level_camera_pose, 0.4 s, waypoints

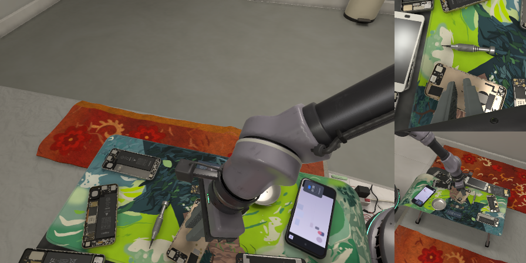R -8 489 175, -37 93 -4, -10 0 100, 13. Camera 941, 0 75 66, 100 0 0
R498622294463593496490500600013

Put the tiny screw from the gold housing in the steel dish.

R498623294463593496490500600014
